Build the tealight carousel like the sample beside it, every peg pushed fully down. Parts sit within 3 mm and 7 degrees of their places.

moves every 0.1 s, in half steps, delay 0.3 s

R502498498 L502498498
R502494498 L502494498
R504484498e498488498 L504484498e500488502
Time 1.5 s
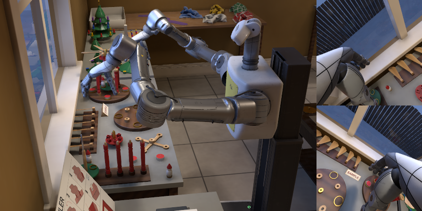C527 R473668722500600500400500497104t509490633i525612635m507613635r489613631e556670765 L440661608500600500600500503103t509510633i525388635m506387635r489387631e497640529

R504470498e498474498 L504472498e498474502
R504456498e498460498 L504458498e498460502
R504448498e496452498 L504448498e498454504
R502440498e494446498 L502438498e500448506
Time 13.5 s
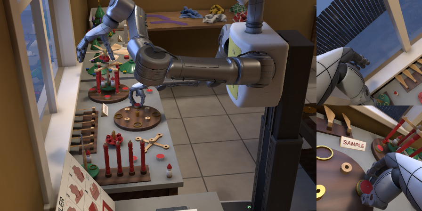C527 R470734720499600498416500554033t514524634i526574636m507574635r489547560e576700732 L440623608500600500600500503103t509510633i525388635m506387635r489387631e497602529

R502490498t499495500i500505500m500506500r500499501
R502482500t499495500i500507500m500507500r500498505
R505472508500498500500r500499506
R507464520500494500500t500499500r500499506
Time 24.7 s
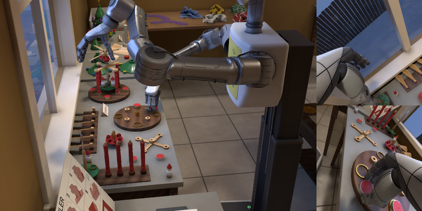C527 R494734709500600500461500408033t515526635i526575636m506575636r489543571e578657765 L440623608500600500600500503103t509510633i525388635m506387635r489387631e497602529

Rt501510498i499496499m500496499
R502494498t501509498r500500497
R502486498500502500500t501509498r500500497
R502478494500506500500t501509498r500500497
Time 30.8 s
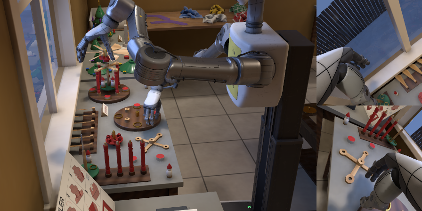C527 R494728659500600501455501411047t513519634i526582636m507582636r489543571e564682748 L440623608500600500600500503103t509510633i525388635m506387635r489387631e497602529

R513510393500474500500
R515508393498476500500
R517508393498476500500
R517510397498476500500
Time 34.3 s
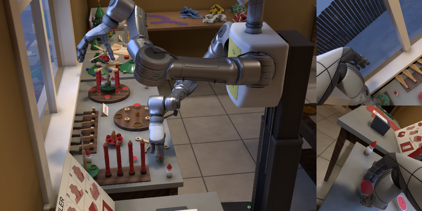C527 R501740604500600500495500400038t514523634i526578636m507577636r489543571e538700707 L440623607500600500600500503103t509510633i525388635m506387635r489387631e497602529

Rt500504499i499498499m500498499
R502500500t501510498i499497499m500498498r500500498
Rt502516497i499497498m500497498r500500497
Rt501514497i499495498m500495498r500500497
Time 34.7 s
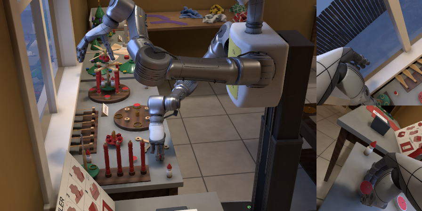C527 R501740604500600500495500400033t514523634i526572636m507572636r489543571e538700707 L440623607500600500600500503103t509510633i525388635m506387635r489387631e497602529

R500492502t501513497i499493498r500500497
R500482504t501512498m499494498r500500497
R493472521t501512498r500500497
R483468545t501512498r500500497
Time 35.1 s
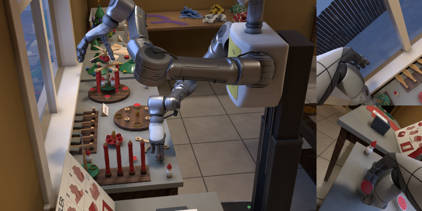C527 R501740604500600500495500400031t515526634i526574635m507574635r489543568e538700707 L440623607500600500600500503103t509510633i525388635m506387635r489387631e497602529

R471468572t501512497m500494498r500501497
R462474591t501512497r500501497
R457478603t500512497
R455482605t500512497r500501498
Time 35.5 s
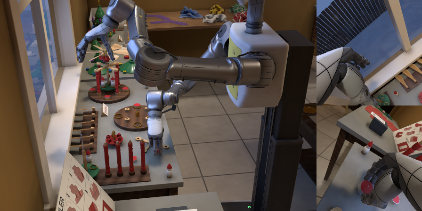C527 R498735610500600500495500400031t515526634i526573635m506573635r489543564e536697711 L440623607500600500600500503103t509510633i525388635m506387635r489387631e497602529

R457484605t500512497e509450568
R457486605t500512498r500501499e510452559
R457490605t500512498r499502499
R455492605t500512498
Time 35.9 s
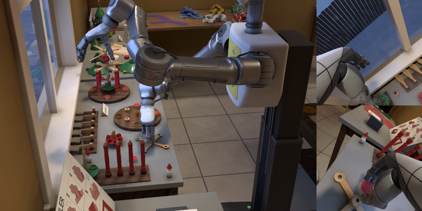C527 R489730631500600500495500400030t515526634i526573635m506573635r489545561e537687726 L440623608500600500600500503103t509510633i525388635m506387635r489387631e497602529

R455496605t500512497i499494499
R457500601t500512497
R464506587t500512497
R474512564t500512497
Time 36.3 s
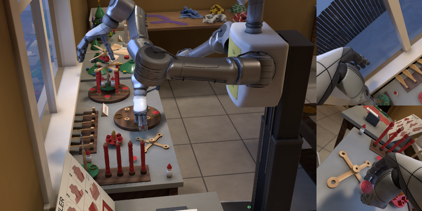C527 R480729653500600500495500400031t515526634i526573635m506573635r489547560e539677739 L440623608500600500600500503103t509510633i525388635m506387635r489387631e497601529

R487514537t500512497
R495508514t499512498
R500500502t499512498
Rt499512498
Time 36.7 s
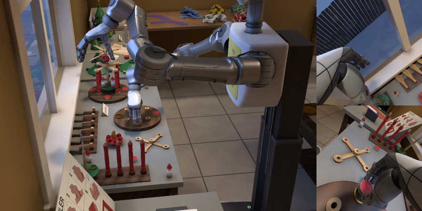C527 R473731669500600500495500400031t515526634i526573635m506573635r488547560e541671745 L440623608500600500600500503103t509510633i525388635m506387635r489387631e497601529

Rt499512497
Rt499512497
Rt499512497
R502500498t499512497
R504502498500500498500t499512497
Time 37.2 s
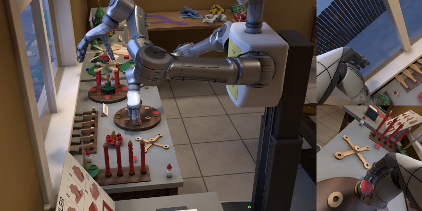C527 R472731670500600500495500400031t515526634i526573635m506573635r488547560e541671745 L440623608500600500600500503103t509510633i525388635m506387635r489387631e497601529

R504504498t499512497
R502506498t499512498
R502508498t499512498
R502508498t499512498
R502506498t499512497
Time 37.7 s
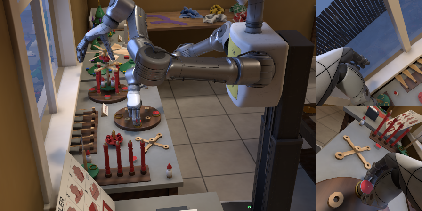C527 R472732670501600500495500400031t515526634i526573635m506573635r488547560e541671745 L440623608500600500600500503103t509510633i525388635m506387635r489387631e497601529

Rt498512497
Rt498512497
Rt498512497
Rt498512497
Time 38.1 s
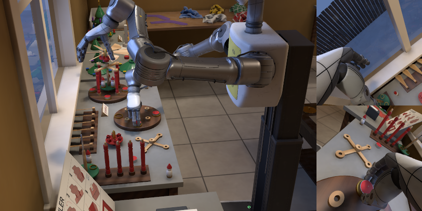C527 R472734670501600500495500400031t515526634i526573635m506573635r488547560e541672744 L440623608500600500600500503103t509510633i525388635m506387635r489387631e497601529

Rt498512497m500495499
Rt498512498
Rt499506499i500497499m500497499
Rt500501500i500500501m500500499
Rt500499500i500501500m500501500
Rm500501500
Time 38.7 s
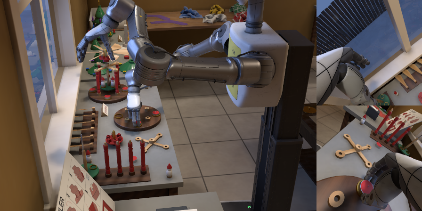C527 R472734670501600500495500400031t515526634i526573635m506573635r488547560e541672744 L440623608500600500600500503103t509510633i525388635m506387635r489387631e497601529

R502496498i500501499m500501500
Rt500499500i500502500m500502500
R502494498t499495499i500506500m500506500
R502488498t499494499i500507500m500507500r500498505
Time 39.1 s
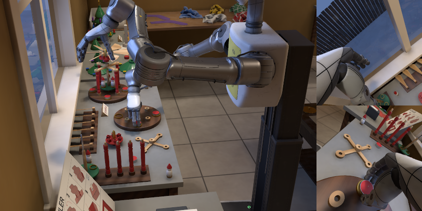C527 R472734670501600500495500400034t514524634i526574636m506574635r488547560e541672744 L440623608500600500600500503103t509510633i525388635m506387635r489387631e497601529

R502478494t499496500r501497507
R501468488500502500500t500499500r501497507
R502466466500508500500r500499506
R499474434500518500500
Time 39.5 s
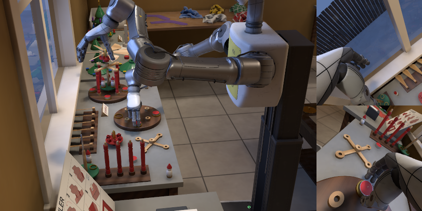C527 R472733670501600500495500400043t514520634i526580635m506580635r488546561e541671744 L440623608500600500600500503103t509510633i525388635m506387635r489387631e497601529

R499486406500526500500r500500503
R499496394500530502500
R499502392500532502500
R498506390500532502500
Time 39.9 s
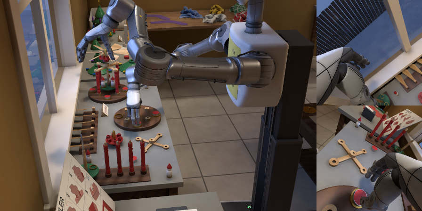C527 R472728663502600500489500401047t513519634i526582635m506582635r489544570e539671743 L440623608500600500600500503103t509510633i525388635m506387635r489387631e497601529

R498508390500532502500e486568413
R499512392500532502500e490570407
R499514392500532502500e493566400
R499514392500532502500
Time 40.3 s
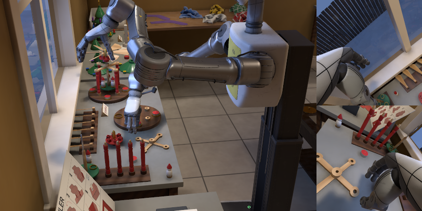C527 R471728642502600500467500405047t513519634i526582635m506582635r489544571e535682731 L440623608500600500600500503103t509510633i525388635m506387635r489387631e497601529

R499512396500532504500
R499514400502530504500
R498514414502524502500
R499516434500516502500
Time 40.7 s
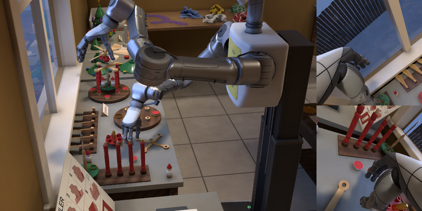C527 R470730620501600500447500415047t513519634i526582635m506582635r489544571e534695712 L440623607500600500600500503103t509510633i525388635m506387635r489387631e497601529

R501512460500508502500
hold
R502500498
hold
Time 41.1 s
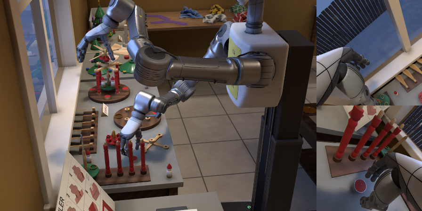C527 R470733603501600500433501426047t513519634i526582635m506582635r489544571e534702693 L440623607500600500600500503103t509510633i525388635m506387635r489387631e497601529

hold
hold
R502510500
R504522502
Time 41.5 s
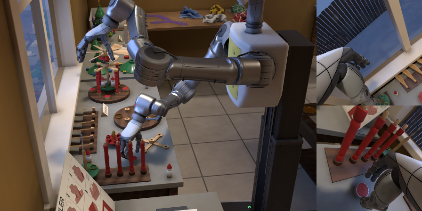C527 R470734601500600500432500426047t513519634i526582635m506582635r489544571e534702691 L440623607500600500600500503103t509510633i525388635m506387635r489387631e497601529

R504526502
R502520502
R502512500
hold
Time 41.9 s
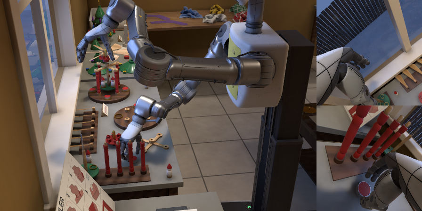C527 R470737601500600500432500426047t513519634i526582635m506582635r489544571e535703691 L440623607500600500600500503103t509510633i525388635m506387635r489387631e497601529

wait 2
Rt500503500i500496500m500497500
Rt501504500i500495500m500495500
Rt501504500i500495500
Rt501504500i500495500m500495500
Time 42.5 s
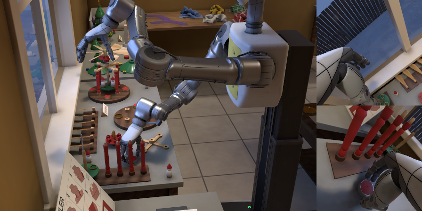C527 R470740601500600500432500426047t513519634i526582635m506582635r489544571e536704691 L440623607500600500600500503103t509510633i525388635m506387635r489387631e497601529

Ri500495500m500495500
Rt500503500i500495500m500495500
Rt500499500i499500500m500495500
Rt500501500i499499500m501500500
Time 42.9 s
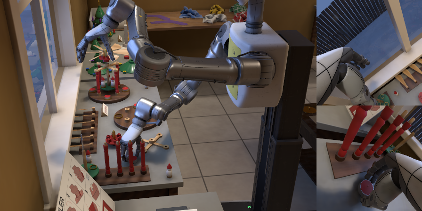C527 R470740601500600500432500426036t514524634i526576635m506577635r489544571e536704691 L440623607500600500600500503103t509510633i525388635m506387635r489387631e497601529

Rt500507499i499497499m500499499r500500499
Rt501510499i500495499m500498499r500500497
R502492500t500507499i500497499m500498499
R502482502t500507499i500496499m500497499r500500497
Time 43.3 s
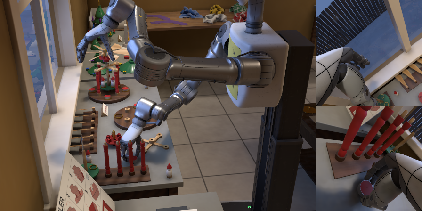C527 R470740601500600500432500426034t514523634i525574636m507573636r489544571e536704691 L440623607500600500600500503103t509510633i525388635m506387635r489387631e497601529

R499468510t500507499r500500497
R494454526t501508498i499494499m500496499r500500497
R487446551t501509498r500500497
R481448575t501510498i499494499m500495499r500501497
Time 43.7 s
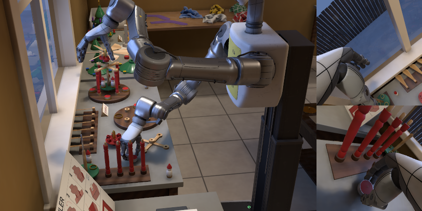C527 R470738601500600500432500426032t514525634i526573635m507573635r489544568e536703691 L440623607500600500600500503103t509510633i525388635m506387635r489387631e497601529

R476458594t501510498r500501497
R475470602t501511498i499493499r500501497
R475478606t501512498r500501498
R475484606t501512498i499493498m500495498
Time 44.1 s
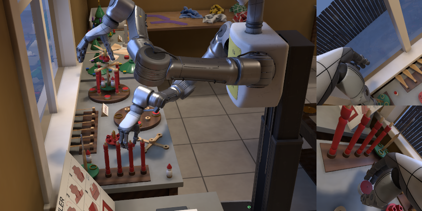C527 R467728613500600500432500426031t514525634i526573636m507573635r489544563e533700699 L440623607500600500600500503103t509510633i525388635m506387635r489387631e497602529

R475488606t501512498r500502499
R473492606
R473494606
R473496604
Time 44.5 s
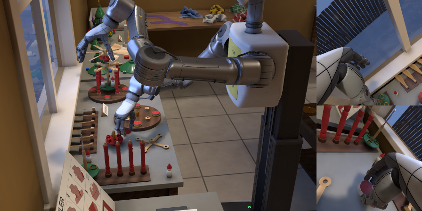C527 R461724634500600500432500426031t514525634i526573636m507572635r489545561e535694715 L440623607500600500600500503103t509510633i525388635m506387635r489387631e497602529

R475498604
R475502606
R475504606
R473508604
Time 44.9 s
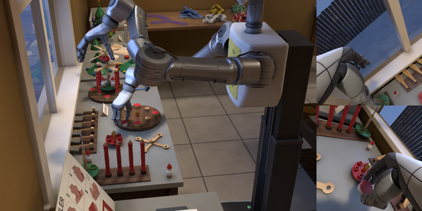C527 R455723656500600500432500426031t514525634i526573635m507572635r489547560e538686729 L440623608500600500600500503103t509510633i525388635m506387635r489387631e497602529

R475514602
R477520598
R481524579
R488528553
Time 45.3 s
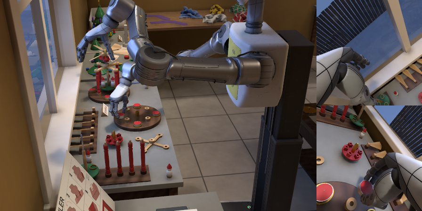C527 R449725678500600500432500426031t514525634i526573635m507572635r489547560e542679739 L440623608500600500600500503103t509510633i525388635m506387635r489387631e497602529

R494524526
R499512510
hold
R502498498
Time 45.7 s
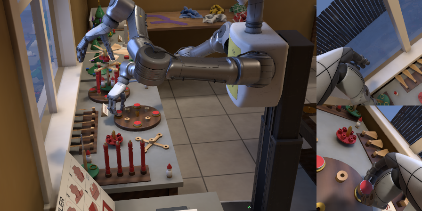C527 R446731693500600500432500426031t514525634i526573635m507572635r489547560e543675743 L440623608500600500600500503103t509510633i525388635m506387635r489387631e497602529

hold
hold
hold
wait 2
R502496496
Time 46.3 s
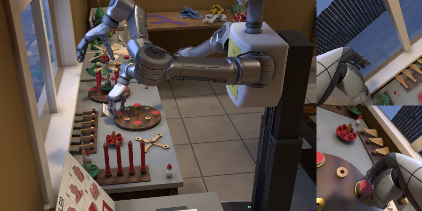C527 R445732693500600500432500426031t514525634i526573635m507572635r489547560e543676743 L440623608500600500600500503103t509510633i525388635m506387635r489387631e497602529

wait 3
R502498500502500498500
R502500500502500496500
R502502500
R504506498500500498500
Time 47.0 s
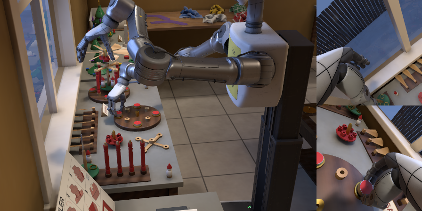C527 R445732693500600500432500426031t514525634i526573635m507572635r489547560e543676742 L440623608500600500600500503103t509510633i525388635m506387635r489387631e497601529

R504506498
R502506498
hold
hold
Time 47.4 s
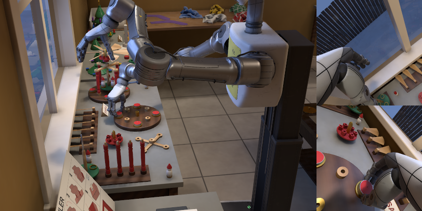C527 R446733693502600501432502426031t514525634i526573635m507572635r489547560e542676742 L440623608500600500600500503103t509510633i525388635m506387635r489387631e497601529

hold
R502498500
R502500500
hold
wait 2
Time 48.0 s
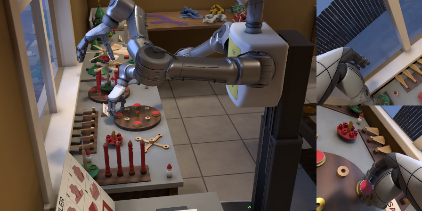C527 R445734693502600501432502426031t514525634i526573635m507572635r489547560e542676742 L440623608500600500600500503103t509510633i525388635m506387635r489387631e497601529

Rt501506499i500497500m500498500
R502496498t500501500i500500501m500499500
Rt500499500i500501500m500501500
R502496498
Rt500499499i500501499m500501499
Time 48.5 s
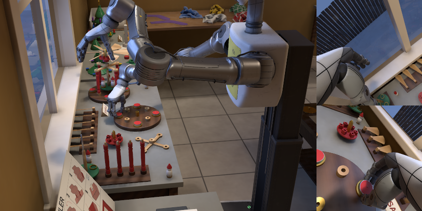C527 R445734693502600501432502426032t514525634i526573636m507572635r489547560e542676742 L440623608500600500600500503103t509510633i525388635m506387635r489387631e497601529

Rt500499500i500501500m500501500
R504492498t499495500i500505500m500505500
R504486498t499495500i500507500m500508500r500498505
R502478498t500497500i500506500m500507500
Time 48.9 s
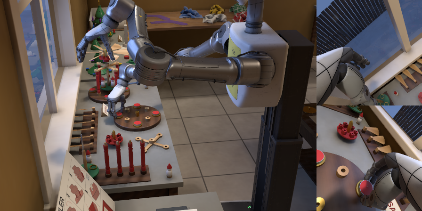C527 R445734693502600501432502426035t514523634i526574635m507574635r489547560e542676742 L440623608500600500600500503103t509510633i525388635m506387635r489387631e497602529

R500472496r500499506
R499470488t500501500r500499506
R499476480
R499486482r500499504
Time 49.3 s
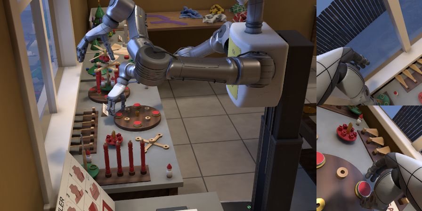C527 R445731693502600501432502426047t513518634i526581636m507582635r489545565e542675742 L440623608500600500600500503103t509510633i525388635m506387635r489387631e497601529

hold
R502496498
hold
hold
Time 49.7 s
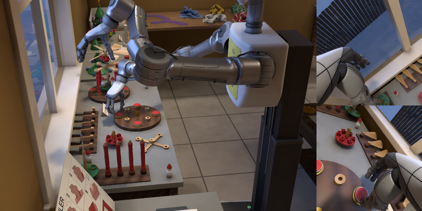C527 R445727691502600501432502426046t513519634i526582636m507582635r489544571e541674742 L440623608500600500600500503103t509510633i525388635m506387635r489387631e497601529

hold
Rt500499500i500502500m500499500
Rt499493501i498510501m499490496
Rt497483501i495520501m498473478
Rt496476499i495525499m499467456
Rt497478498i494518498m501480458
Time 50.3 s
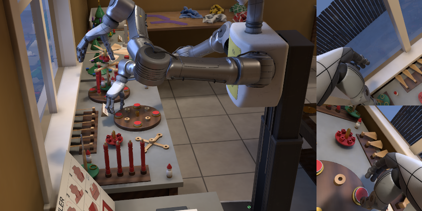C527 R445727691502600501432502426046t513519634i526582636m507582635r489544571e541674742 L440623608500600500600500503103t509510633i525388635m506387635r489387631e497601529

Ri495510498m501492474
Rm501499488
Rm500499494
Rm500500496
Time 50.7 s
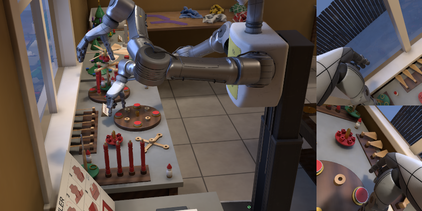C527 R445727691502600501432502426067t510495634i520608635m506548593r489544571e541674742 L440623608500600500600500503103t509510633i525388635m506387635r489387631e497601529

R499492488498502500500t501505501i500497501
R496482470t501509501i499494501
R490476445498504498500t502511501i500491501
R485474421496506494500t502510500i500490500
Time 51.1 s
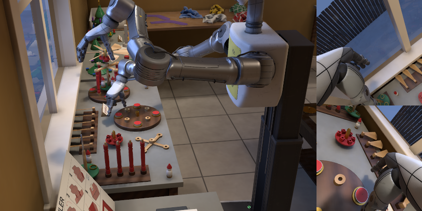C527 R445727691502600501432502426073t509490633i517612634m506547581r489544571e541674742 L440623608500600500600500503103t509510633i525388635m506387635r489387631e497601529

R479476403493508492500t502509500i500490500
R477476397492510495500t502509500i500490500
R477478397492510495500t502510500i500490500
R479480397492510495500t502510500i500490500
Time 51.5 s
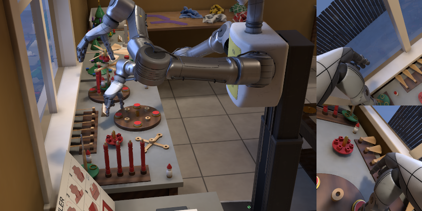C527 R443724681504600498430502428056t511502634i516601636m506547580r489544571e536675738 L440623608500600500600500503103t509510633i525388635m506387635r489387631e497601529

R479480397491510493500t502509500i500490500
R479478395491510493500t502509500i500489500
R479478395492510495500t501508500i500489500
R479480395492510495500t501507500i500494500
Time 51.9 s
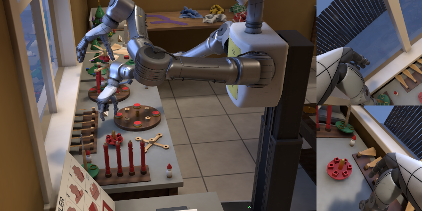C527 R438720660509599492426501433037t513514634i516588636m506547580r489544571e527678726 L440623608500600500600500503103t509510633i525388635m506387635r489387631e497601529

R479482395490510495500t500499500
R479482397490510497500t500502499i500493498m500501499r500500499
R479484397490510497500t500501500i500497500m500501500r500499500
R479484397492510495500t501504500
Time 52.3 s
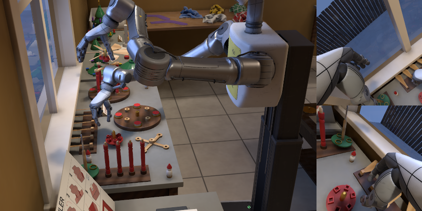C527 R433716638514598485421502438021t514524634i517576636m507546580r489544571e518680711 L440623607500600500600500503103t509510633i525388635m506387635r489387631e497601529

R479484395490510495500t500504500i500498500
R479484395490510497500t500501500i499500500
R479488397490510497500t500501500r500501500
R479490397490510497500
